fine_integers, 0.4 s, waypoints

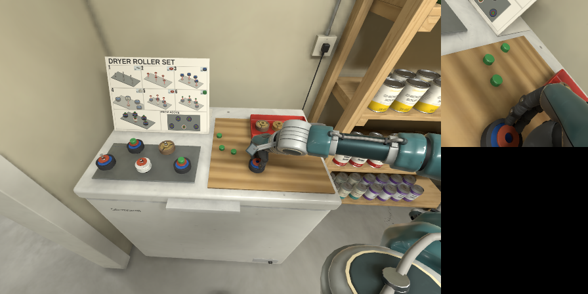R 444 -344 50, 0 0 -100, 99 -14 0, 27, tips 16 23 124, 24 65 126, 6 64 126, -10 43 56, -22 42 51. Base. Head -26 46. Camera 124 -41 553, 62 -31 -72, -45 -90 0
44442,-34369,5014,23704,20613,99,2652,1573,2328,12448,2362,6540,12571,612,6420,12553,-994,4291,5577,-2184,4195,5103,0,0,0,-4613,8008

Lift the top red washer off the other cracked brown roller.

44445,-34430,5048,23710,20597,96,3280,1559,2044,12471,2378,6922,12569,658,6817,12555,-1025,4233,5592,-2131,4157,5103,-19,-7,-1,-4608,8007
